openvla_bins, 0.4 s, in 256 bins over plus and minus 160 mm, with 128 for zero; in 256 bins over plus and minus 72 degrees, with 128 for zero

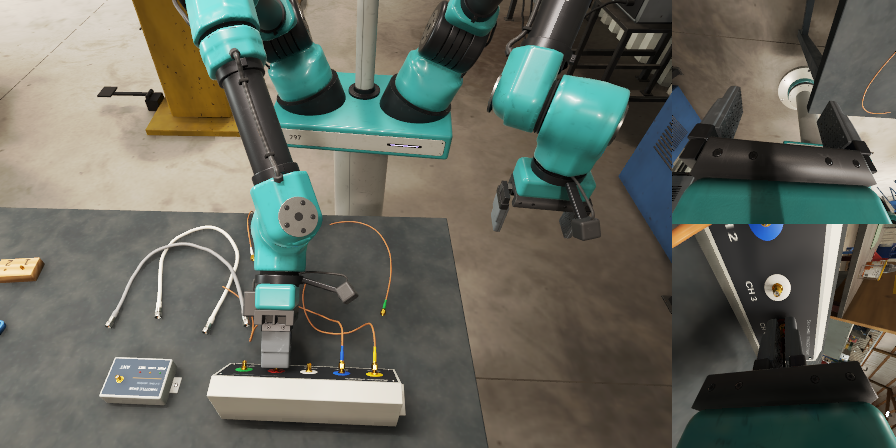R -85 189 596, -2 99 -12, 2 -12 -99, 7. L 304 -5 654, 1 67 74, -99 -10 10, 94. Camera 633, -1 -67 -74

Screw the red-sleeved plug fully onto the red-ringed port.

128 128 128 126 208 118 1 128 128 128 128 128 128 255
